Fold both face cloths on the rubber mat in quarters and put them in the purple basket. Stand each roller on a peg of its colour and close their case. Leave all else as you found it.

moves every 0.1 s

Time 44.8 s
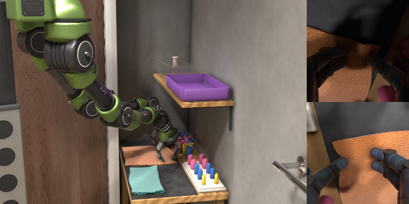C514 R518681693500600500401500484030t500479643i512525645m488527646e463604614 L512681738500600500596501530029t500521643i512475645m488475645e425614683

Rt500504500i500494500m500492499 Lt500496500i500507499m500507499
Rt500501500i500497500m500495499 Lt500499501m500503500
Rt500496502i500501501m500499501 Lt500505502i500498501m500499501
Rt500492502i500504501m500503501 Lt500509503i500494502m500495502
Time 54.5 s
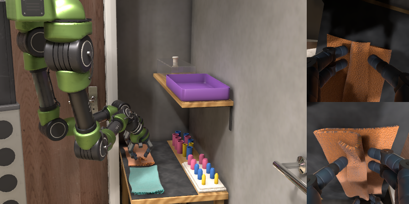C514 R485675689501595530401505485031t500475645i512524646m488524646e443626586 L476675733497594534596493528032t500525645i512476647m488476646e391631659

R502498500500499506500t500495500i500505500m500505500 L503497494498499505500t500505500i500495500m500495500
R502498501500499507500 L504498493498499505500
R502498501500499507500t500495500i500505500m500505500 L505498492497499505500t500505500i500495500m500495500
R503497501500499508500t500497500 L505498490497499506500
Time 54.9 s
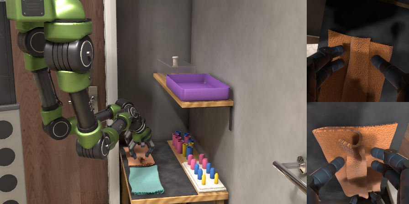C514 R485675689493595530401498484042t500470646i512529646m488529646e445625588 L477675731491595531596500529042t500530645i512471647m488471646e395631660

R503498501500499508500t500496500i500505500m500505500 L506497489497499507500t500505500i500495500m500495500
R504498502500499508500t500497500 L506498488497499507500t500503500
R504498502500499509500t500495500i500505500m500505500 L507499487496498507500t500504500i500495500m500495500
R504498502500499509500 L507499487496498507500t500503500
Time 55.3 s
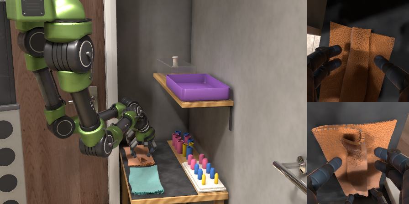C514 R486674690483594530402488482051t500465645i512534646m488534646e447624590 L479674728483595527595508530051t500535645i512466647m488466646e399630662

R503498502500499508500 L505499489497499506500
R501500501 L503499492498499504500i500499500
R500502500 L500502495
R498504498 L499504497
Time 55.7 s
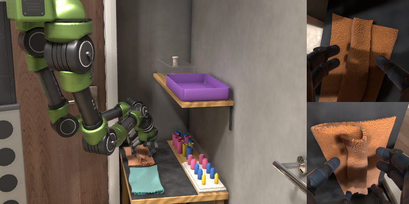C514 R487675691476593529404481481055t500463645i512536646m488536646e449623592 L481675725477594524594515531055t500537645i512464647m488464646e402629663

R497505498 L497505498
R495506498 L496505498
R493505498 L493504498
R491504497 L490503498
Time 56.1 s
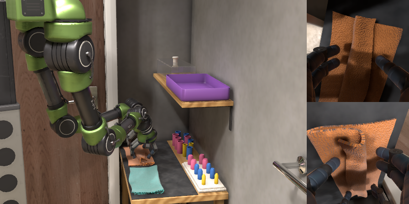C514 R486677691476593529404481481055t500463645i512536646m488536646e449623591 L480677724477594524594515531055t500537645i512464647m488464646e401629662

R489502497 L488502497
R488500497 L488501497
R487499497 L489500497
R488499497 L489500497
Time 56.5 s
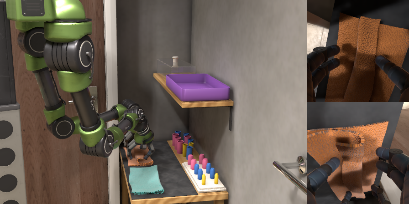C514 R482677690476593529404481481056t500463645i512536646m488536646e447624590 L476677724477594524594515531055t500537645i512464647m488464646e398630661

R488500497 L488499497
R488500497 L488499497
R488500497 L488499497
R488499497 L488500497
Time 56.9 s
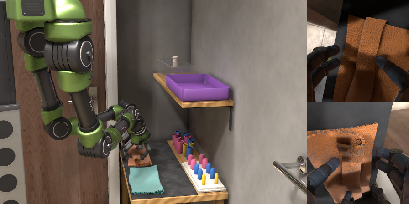C514 R478677689476593529404481482056t500463645i512536646m488536646e445625588 L472678723477594524594515531055t500537645i512464647m488464646e395631659

R489499498 L489499497
R489499498 L489499497
R489500497 L489499498
R490500497 L491499498
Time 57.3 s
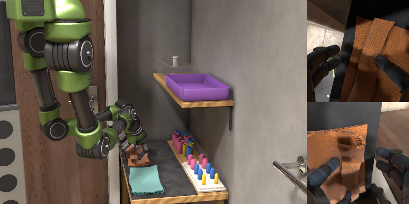C514 R474677689477593529403481482056t500463645i512536646m488536646e444626587 L468677722477594524594515531055t500537645i512464647m488464646e392632658

R492499497 L493499498
R495499498 L495499498
R497499499
L498499499
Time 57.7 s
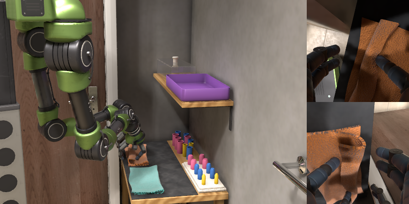C514 R472677689476593529404481482056t500463645i512536646m488536646e443626586 L466677722477594524594515531055t500537645i512464647m488464646e390632657

hold
Rt500501500
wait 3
R501499499
R503500499
R505500500
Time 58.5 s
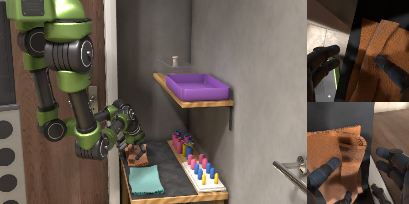C514 R472677689476593529404481481055t500463646i512536646m488536646e443626586 L466677722477594524594515531055t500537645i512464647m488464646e390632657

R507500500
R509499501t500499500
R510499500
R510499500
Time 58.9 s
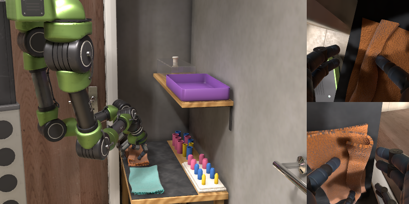C514 R475677689476593529404481481055t500463645i512536646m488536646e444626587 L466677722477594524594515531055t500537645i512464647m488464646e390632657

R510500500
R510500501
R510499501
R510499501
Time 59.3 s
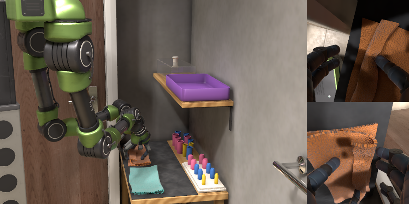C514 R479678690476593529404481481055t500463645i512536646m488536646e446625589 L466677722477594524594515531055t500537645i512464647m488464646e390632657

R510499500
R510500500
R510499500
R510499501
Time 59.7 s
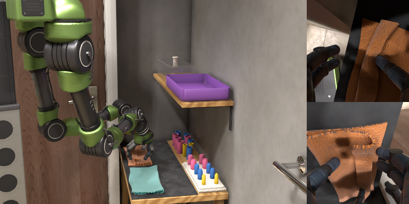C514 R482678690476593529404481481055t500463645i512536646m488536646e447624590 L466677722477594524594515531055t500537645i512464647m488464646e390632657

R509499500
R507499500
R505499500
R503499500
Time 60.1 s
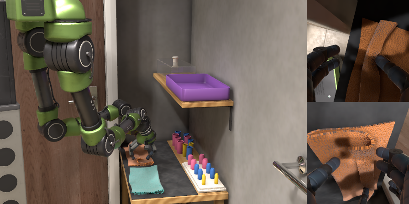C514 R485678690476593529404481481055t500463645i512536646m488536646e449624591 L466677722477594524594515531055t500537645i512464647m488464646e390632657

hold
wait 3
R500498499
R500497499
R500495499
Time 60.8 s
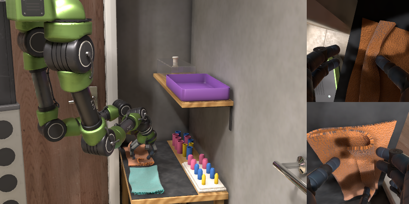C514 R485677691476593529404481481055t500463645i512536646m488536646e449624591 L466677722477594524594515531055t500537645i512464647m488464646e390632657

R499494499
R499494499
R499495499
R498496498
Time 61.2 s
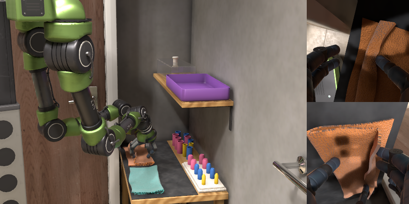C514 R485676691476593529404481482056t500463645i512536646m488536646e449624591 L466677722477594524594515531055t500537645i512464647m488464646e390632657

R496498498 L500499499501501500500
R494499497501500500500
R491500497502500500500 L500498499502500500500
R489500497503500500500 L499498498502500500500
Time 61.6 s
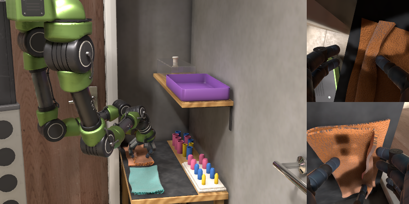C514 R484675690476592530404481481056t500463645i512536646m488536646e448624590 L466677722477594525594515531055t500537645i512464647m488464646e390632656

R488500497503500501500 L499498498503500501500
R488501497503500501500 L499499498503500501500
R489501497503500501500 L500499499503500501500
R488501496503500500500 L499499498503500501500
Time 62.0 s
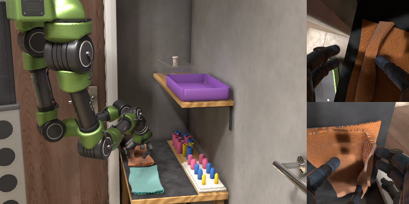C514 R480676690476591533404481481056t500463645i512536646m488536646e446626587 L466677722476593528594514532055t500537645i512464647m488464646e389632656

R488501496503501500500 L499499498503500501500
R487501495504501501500 L499499497504501502500
R488501496 L498499498504500502500
R488501496503500501500 L498499498
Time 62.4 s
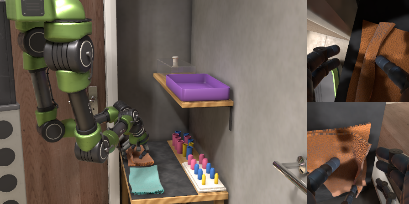C514 R476676688475590537404481481056t500463645i512536646m488536646e444627583 L466677722475591532594515532055t500537645i512464647m488464646e389632655

R489500497503500500500 L497499498503500501500
R488499496503500500500 L497499497
R488499496503500501500 L496499497503501501500
R488499496503500501500 L496499497503500501500
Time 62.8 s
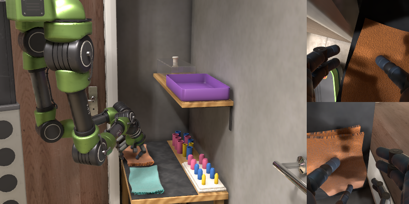C514 R472676688475588540404482480056t500463645i512536646m488536646e442628580 L465677721474590535594515532055t500537645i512464647m488464646e388632654

R489500497 L495499496503500501500
R490500496502500501500 L494499496502500501500
R490500497502500501500 L493499496502500501500
R490499497502500501500 L492499495
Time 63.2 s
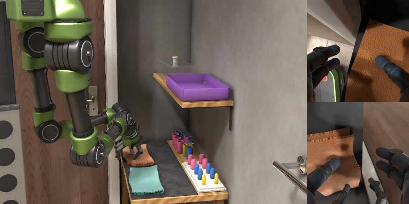C514 R468676687474587542404481480056t500463645i512536646m488536646e441629577 L463677720473589537593515532055t500537645i512464647m488464646e386632653

R490499497502500501500 L491500495502500501500
R490499496502500501500 L491499495
R491500497 L492499495
R493500497 L493499496501500500500
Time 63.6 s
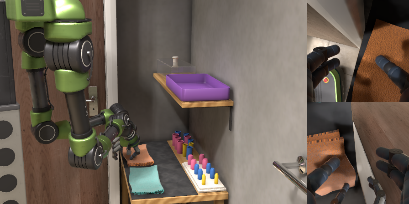C514 R465676686473586544404481480056t500463645i512536646m488536646e439630575 L460677719472588539593515533055t500537645i512464647m488464646e383632652

R495499498 L495500497
L496500498
R498499499 L498499498
hold
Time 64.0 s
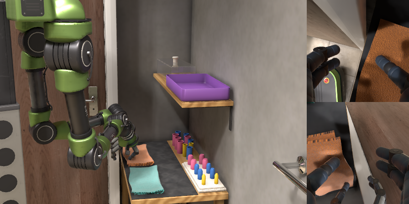C514 R464676686473586544404481480056t500463645i512536646m488536646e439630574 L459677718472588539593515533055t500537645i512464647m488464646e381633651

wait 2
R500499498
R501497497499501500500 L500498499
R503495494498503498500 L500496499
R504492491496505497500 L501493499500501500500
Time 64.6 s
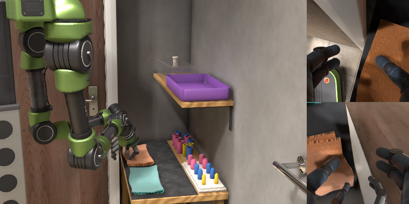C514 R464676685474586544404481481056t500463645i512536646m488536646e439630574 L459676718472588539593515533055t500537645i512464647m488464646e381633651

R505489488495507496500 L501491499
R507486486494509495500 L502489498
R508485485494511495500 L502489497500501499500
R508484485495513496500 L502489497499502499500
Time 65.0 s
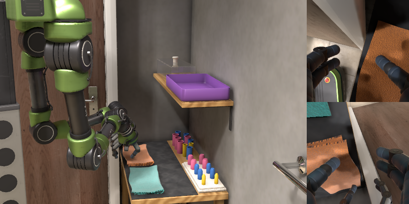C514 R467672681483590540401485492056t500463645i512536646m488536646e438630574 L459673718473588539594515532055t500537645i512464647m488464646e382633651

R508485485497514497500 L501490497
R507486486498514498500 L500490496499502499500
R505488489499514500500 L500491495
R503491491500514502500 L500491495499502499500
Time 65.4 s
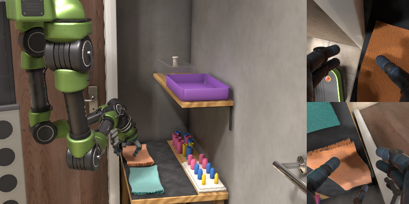C514 R469667676492591540401487509056t500463645i512536646m488536646e438630573 L460670717475589539595514529055t500537645i512464647m488464646e381633651

R501493494501514503500 L500492495499502499500
R500496495503514504500 L499493494498502498500
R501497496504514505500 L499493493498502498500
R501498496505515507500 L498493492497502498500
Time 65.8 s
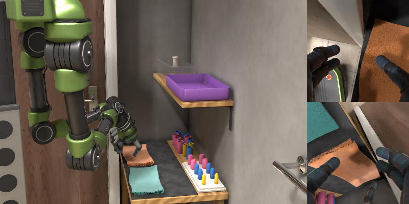C514 R470665675494590543405482525056t500463645i512536646m488536646e438631572 L460668715477590538595513527055t500537645i512464647m488464646e380633650

R502498497505517508500 L498493491497502498500
R503499497506518508500 L498493490497502498500
R505499497506519509500 L497494489497502498500
R506499497507520509500 L497494488497503498500
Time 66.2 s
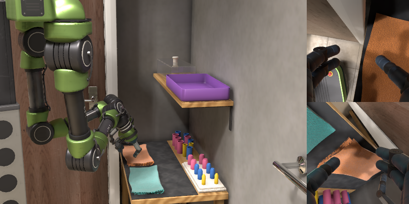C514 R471665674496586551414471542056t500463645i512536646m488536646e438631571 L459666712480592535596512524055t500537645i512464647m488464646e379633650

R507500497507521509500 L496495487496503498500
R508500496507522509500 L496495487496503497500
R509500496507523510500 L496495487496503497500
R511500495508524510500 L496495486496503498500
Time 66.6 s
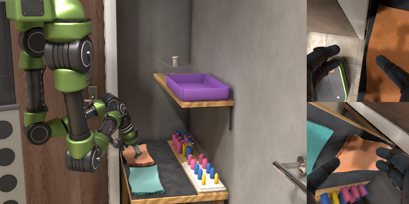C514 R474665673501581558431458559056t500463645i512536646m488536646e438631570 L458664708484594532598510520055t500537645i512464647m488464646e376632648

R512500495508525510500 L496496486496503498500
R513500494508526510500 L496497486496503498500
R515500493507527510500 L496497486497504498500
R516501492507527510500 L496498486497504499500
